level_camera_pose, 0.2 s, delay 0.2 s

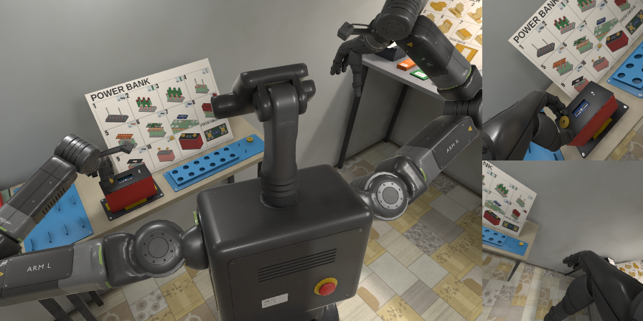R 265 421 764, 0 100 0, -27 0 96, 96, tips 15 -12 123, 21 106 124, 4 106 125, -13 107 122, -28 104 102. L -388 657 637, 0 100 0, 34 -1 -94, 27, tips 15 -25 124, 24 -68 125, 6 -68 125, -10 -42 60, -22 -41 54. Base. Camera 761, -1 67 74, 100 2 0
R566605441500600500473500596096t500500500i500500500m500500500r500500500l500500500 L403664409500600500534499406027t500500500i500500500m500500500r500500500l500500500 B500500500

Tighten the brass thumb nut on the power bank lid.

L403664410500600500595500469027t501499500m500501500r500501501l501501501
